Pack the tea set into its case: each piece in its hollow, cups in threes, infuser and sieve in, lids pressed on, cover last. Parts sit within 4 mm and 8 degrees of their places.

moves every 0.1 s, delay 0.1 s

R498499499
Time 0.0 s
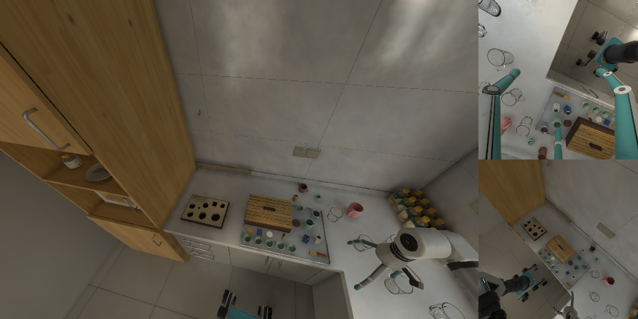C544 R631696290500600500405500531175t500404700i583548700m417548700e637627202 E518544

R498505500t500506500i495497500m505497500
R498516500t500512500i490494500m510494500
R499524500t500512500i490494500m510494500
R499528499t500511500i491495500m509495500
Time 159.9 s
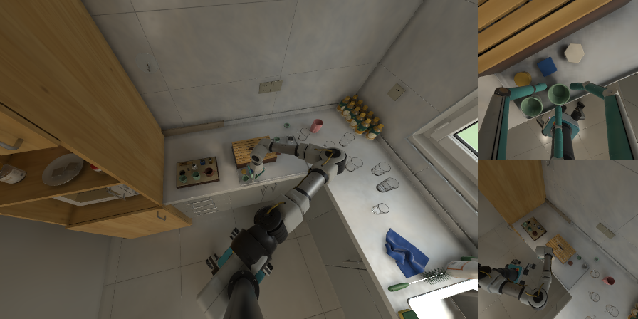C559 R527759369500600500572500430057t500465700i530517699m470518699e601650335 E454559

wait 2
Rt500505500i496498500m504498500
hold
Rt500505500i496497500m504498500
Rt500505500i496497500m504497500
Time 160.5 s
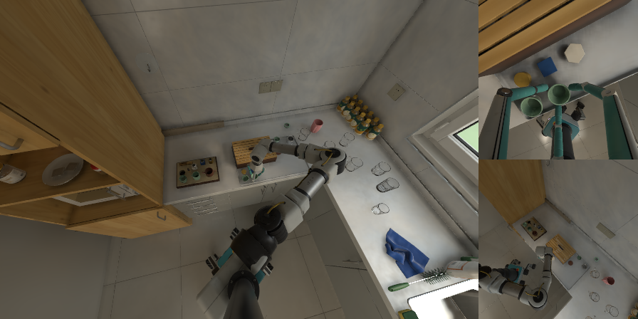C559 R527759369500600500572500430048t500470700i526515699m473516699e600650335 E454559

Rt500505500i496497500
Rt500501500i499500500m504497500
R500493499t500504499i495497499m504497499
R499484499t500508497i490494497m510494497
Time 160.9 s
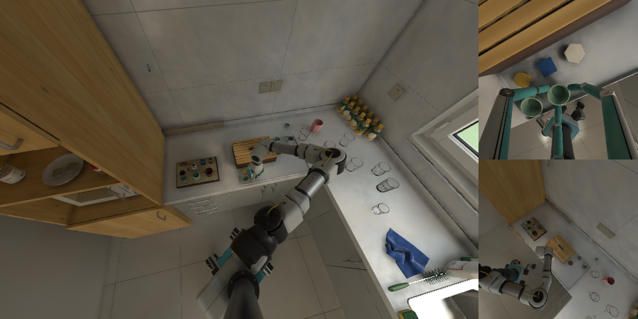C559 R527759369500600500572500430045t500472700i525515700m475514700e601650335 E454559

R491473499500501500500t500512497i485491496m514492496
R476463500500503500500
R459462501500506500500
R443466502500508500500
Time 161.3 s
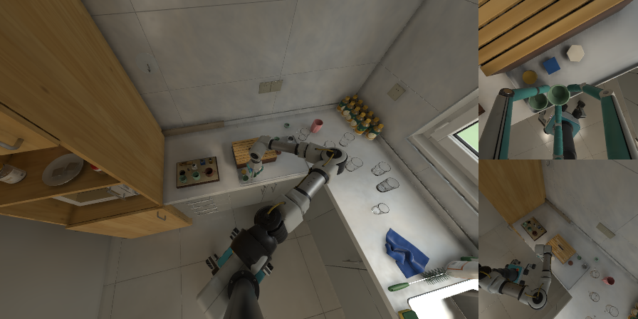C559 R521750370500600500570500428042t500474699i524514699m476514699e599650337 E454559

R432474503500509500500m514493496
R427480503500509500500
R424484503500509500500
R423487503500510500500
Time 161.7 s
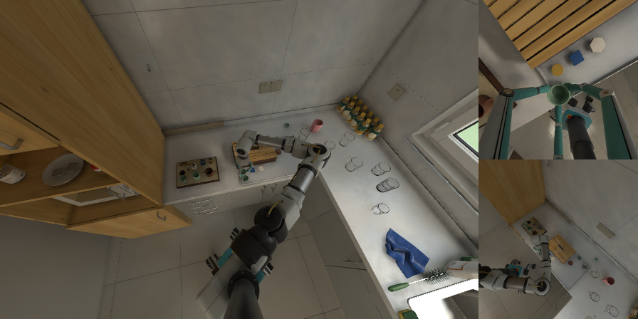C559 R500743371500600500562500422042t500474699i524514699m476514699e585659349 E454559

R423488503501510500500
R423489503501510500500e432520532
R423489502501509500500
R423488503501509500500
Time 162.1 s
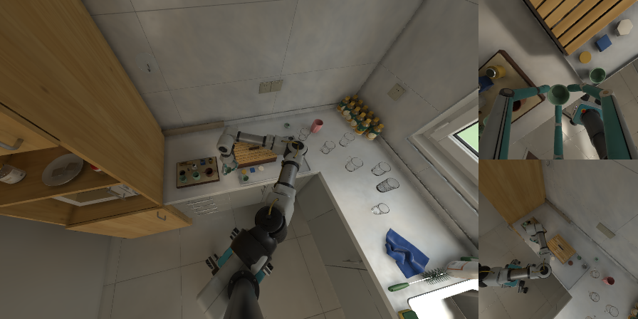C559 R476740373500600500553500415042t500474699i524514699m476514699e563667360 E454559

R423488502500509500500
R424488502500509500500
R424488503501510500500
R424489503501510500500
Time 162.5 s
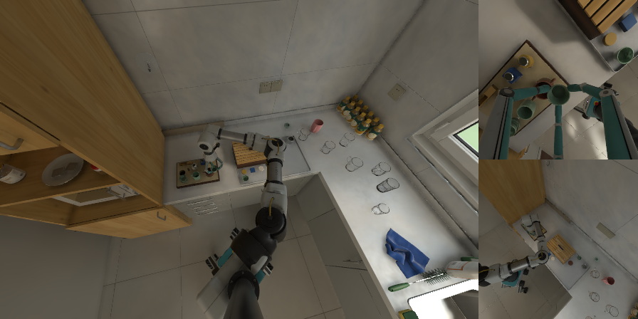C559 R452736374500600499545499411042t500474699i524514699m476514699e540670365 E454559

R423488503501510501500
R424489502501509501500
R424489502501509501500
R424492502501509500500
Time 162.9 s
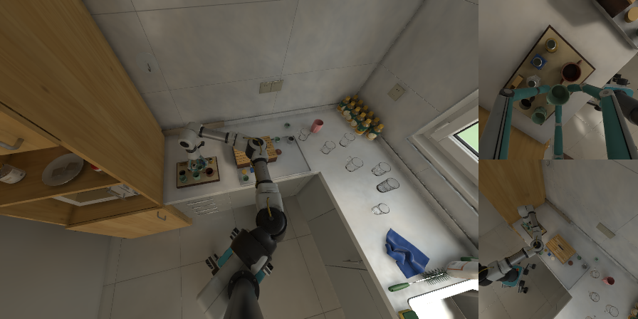C559 R428733375500600499535499406042t500474699i524514699m476514699e516670365 E454559

R425499503501509500500
R427510502501510501500
R437525502501509501500
R452539501501509501500
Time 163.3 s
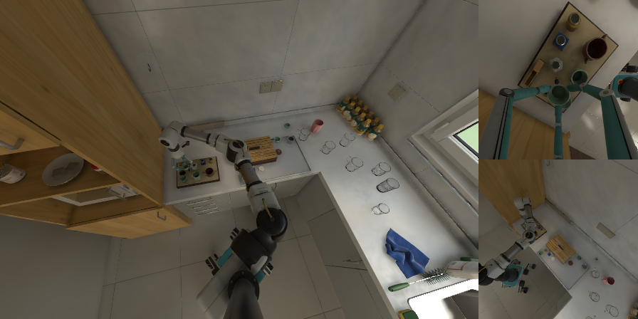C559 R405735377501600499525499403042t500474699i524514699m476514699e492669358 E454559

R469545501502507501500
R484542500
R494530500
R498516499501501501500
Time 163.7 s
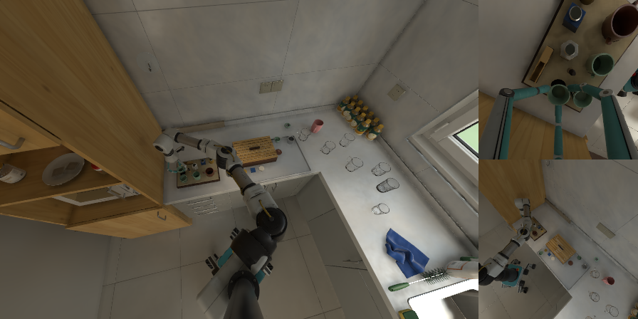C559 R398748377500600500519500402042t500474699i524514699m476514699e484673353 E454559

R500507499
hold
hold
hold
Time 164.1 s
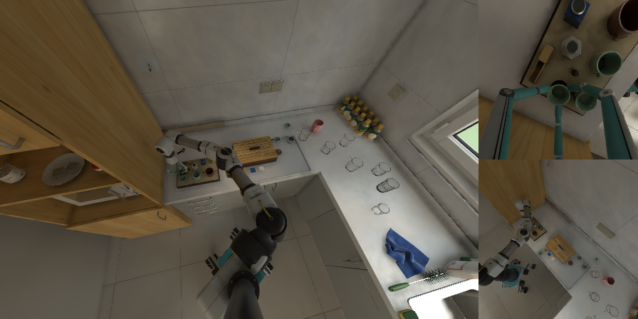C559 R397751378500600500519500402042t500474699i524514699m476514699e484674353 E454559

hold
hold
hold
R501498498
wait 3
R501501498
R502503498
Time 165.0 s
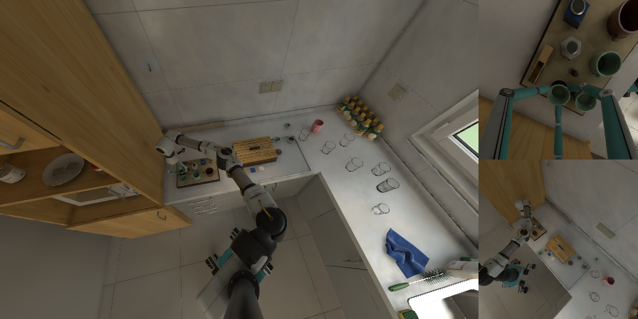C559 R398751377500600500519500402042t500474699i524514699m476514699e484674353 E454559

R502504498499500500500t500509498i486491495m515494496
R502504499
R501508499
R500513498
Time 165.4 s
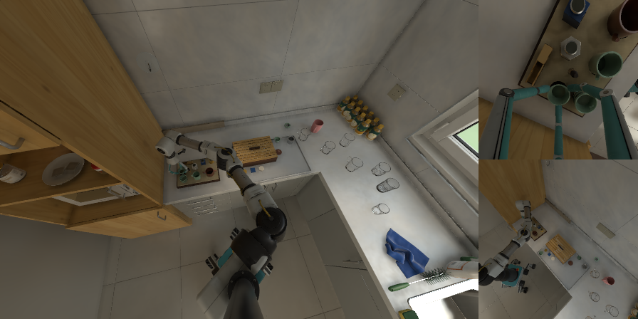C559 R398752377500600499519499402042t500474699i524514699m476515699e485675353 E454559

R500515498
R500514498
R500508498501500500500
Rm514492496
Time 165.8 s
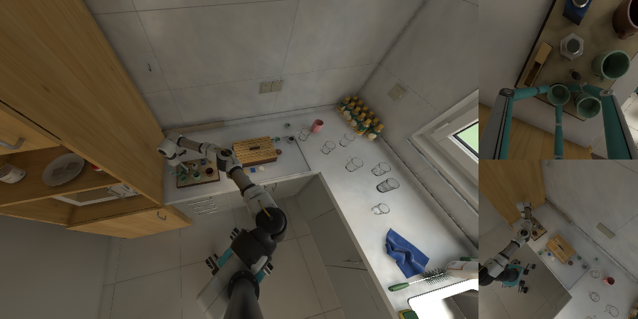C559 R398757377500600499519499402042t500474699i524514699m476515699e484678352 E454559

hold
R501499499
R501499499
hold
Rt500507499i489494497m510495497
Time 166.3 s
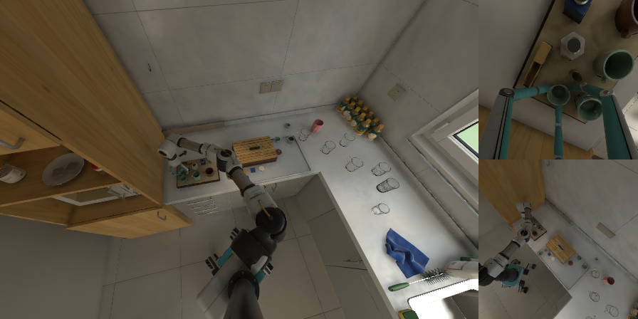C559 R398758377500600500519500402042t500474699i524514699m476514699e484678353 E454559

Rt500502499i496498499m504498499
Rt500499500i501500500m499500500
Rt500499500i501500500m499501500
Rt500499500i502501500m499501500
Rt500498500i502501500m498501500
Rt500494500i505503500m495503500
Rt500491500i508504500m492504500
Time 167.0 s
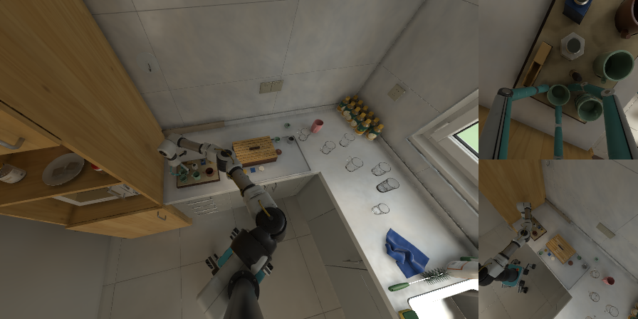C559 R398758377500600500519500402050t500469699i527516699m473516699e484678353 E454559

Ri508504500
Rt500497500i506503500m497501500
R500497498i503502501
R501485498t500501500i498499500m502499500
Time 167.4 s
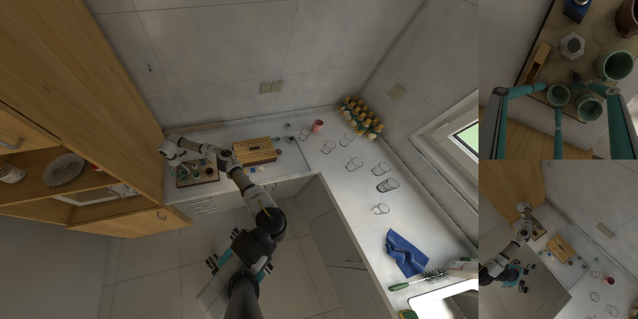C559 R398758377500600500519500402064t500463699i535520699m467519699e484678353 E454559

R503470498500499500500t500506499i491495499m508496499
R512454498500497500500t500510498i485492497m513493497
R524446496500495500500t500498501i501501501m498501501
R540451494500493500500
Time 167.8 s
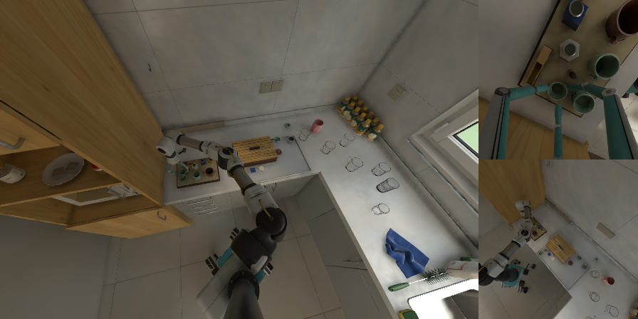C559 R401747377500600500521500402045t500469698i524514698m476514698e489673356 E454559

R555461493500493500500m492504502
R566478492499492499500i502501500
R572490491499492499500
R574500490499492499500
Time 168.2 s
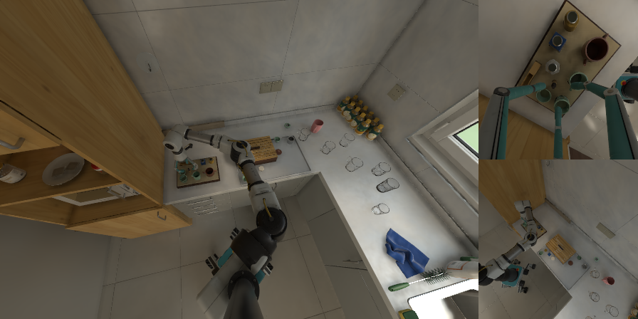C559 R419737375499600500529501404061t500463700i532518700m468518700e508671364 E454559

R575504490499493499500
R575506490499493499500
R575507490499492499500
R575507491500492499500
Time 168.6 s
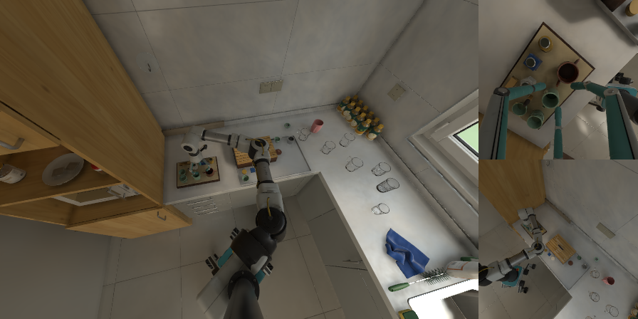C559 R442739373499600500537500407061t500463700i532518699m468518700e531672366 E454559

R575507491500492499500
R574506491500492499500
R574506490499492499500
R574507490499492499500
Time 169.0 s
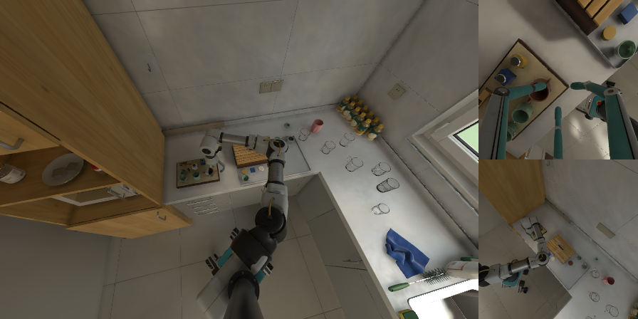C559 R466742370500600501545501411061t500463700i532518699m468518700e554670363 E454559

R575507490499492499500
R575507490500493500500
R574507491500493500500
R573506491500493500500
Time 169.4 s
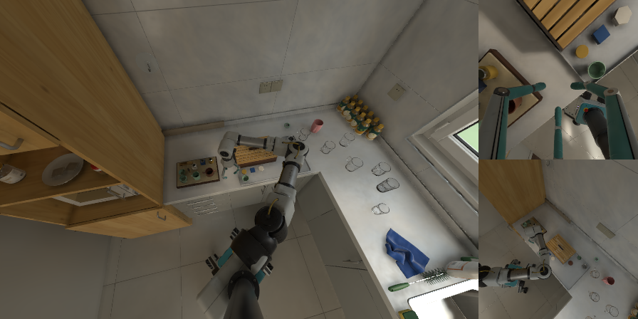C559 R489745368500600501552501415061t500463700i532518699m468518700e577664354 E454559

R569507491499493499500
R557510492499494499500
R542513494
R525511496500498500500
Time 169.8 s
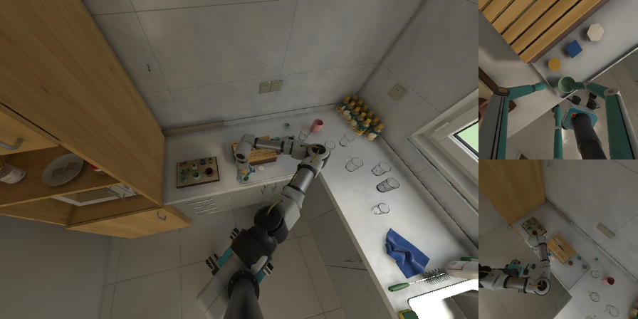C559 R508748366500600500558500418061t500463700i532518699m468518700e591656344 E454559

hold
hold
hold
hold
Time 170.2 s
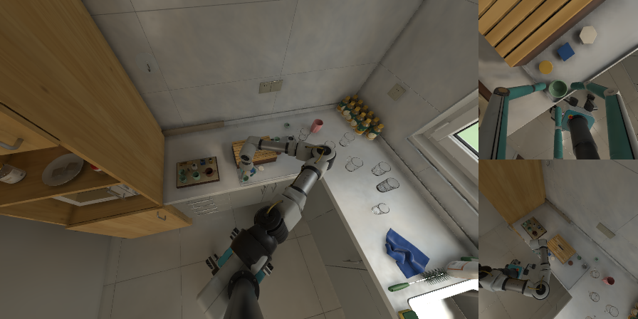C559 R511750366500600500558500419061t500463700i532518699m468518700e594654342 E454559

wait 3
R499499499
hold
hold
R499510499t500503499i497498499m504498499
R499520498t500508498i491495498m509495498
R500525498t500502500i498499500m502499500
R500523499t500498501i502501501m497502501
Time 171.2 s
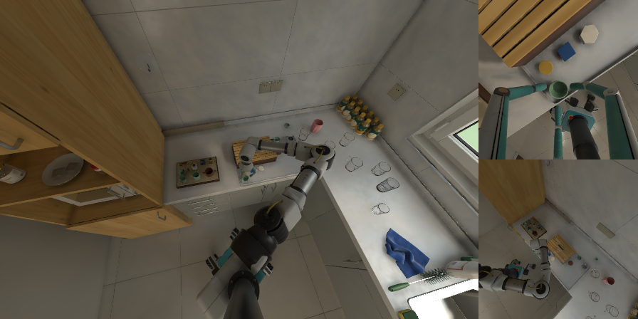C559 R511754366500600500558500419049t500468698i526515698m474515698e592656344 E454559

R500515499
R500508498
hold
hold
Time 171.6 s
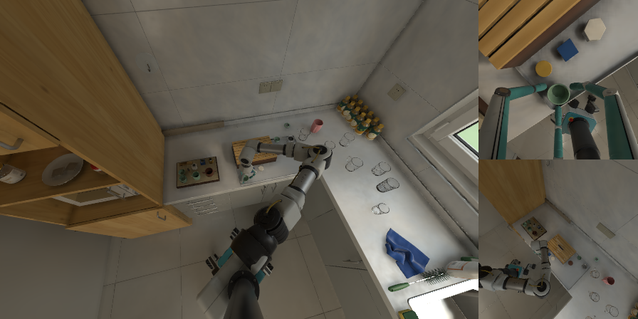C559 R511759366500600500558500419057t500465700i530517699m469518700e592657344 E454559

hold
Rt500503500i498499500m502499500
Rt500505500i496498500m504497500
Rt500505500
Rt500505500i496498500m504497500
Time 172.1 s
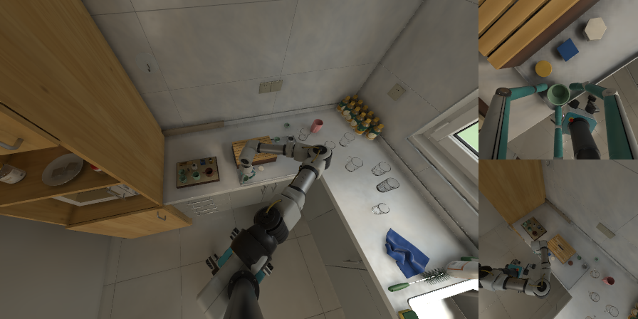C559 R511759366500600500558500419051t500469700i527516699m472516700e592657344 E454559

Rt500505500i496498500m505498500
Rt500505500i496498500m505498500
R500497499t500501500i500499500m501500500
R499489499t500505498i494496498m506496498
